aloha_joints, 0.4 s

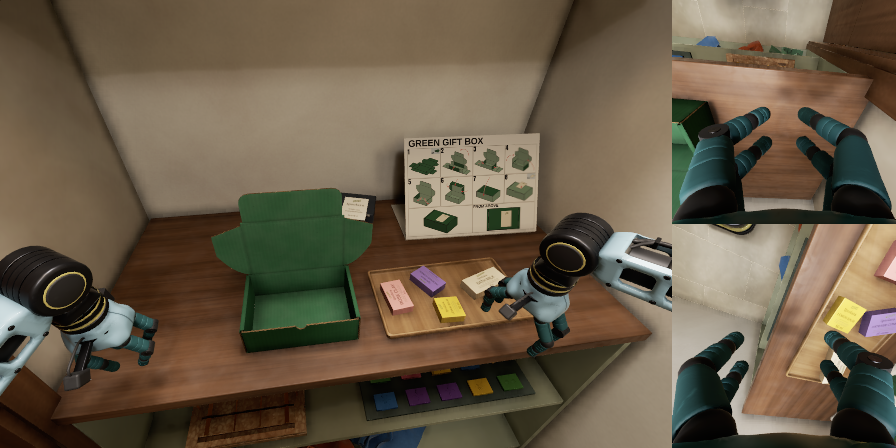R joints 109 92 -118 117 78 -77 10, 397 -417 948, 13 -7 -99, 95 31 10, 84, tips 18 -50 131, 19 50 131, -19 50 131, -19 -50 131. L joints 35 42 -29 108 50 -106 -55, 486 259 952, 18 0 -98, 0 100 0, 28, tips 19 22 131, 19 -22 131, -19 -22 131, -19 22 131. Torso joints 730. Base. Head -13 38. Camera 130 -17 1444, 77 -17 -61, -22 -98 0
[0.602, 0.735, -0.501, 1.892, 0.872, -1.856, -0.958, 0.25, 0.019, 0.022, 0.131, 0.019, -0.022, 0.131, -0.019, -0.022, 0.131, -0.019, 0.022, 0.131, 1.898, 1.599, -2.067, 2.050, 1.364, -1.346, 0.169, 0.75, 0.018, -0.050, 0.131, 0.019, 0.050, 0.131, -0.019, 0.050, 0.131, -0.019, -0.050, 0.131, 0.730, 0.000, 0.000, 0.000, -0.220, 0.659]

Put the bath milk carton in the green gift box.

[0.595, 0.741, -0.496, 1.908, 0.874, -1.859, -0.951, 0.25, 0.019, 0.022, 0.131, 0.019, -0.022, 0.132, -0.019, -0.021, 0.131, -0.019, 0.022, 0.131, 1.900, 1.613, -2.064, 2.063, 1.359, -1.351, 0.168, 0.75, 0.018, -0.050, 0.131, 0.019, 0.051, 0.131, -0.019, 0.051, 0.131, -0.019, -0.050, 0.131, 0.730, 0.081, -0.033, -0.068, -0.220, 0.659]
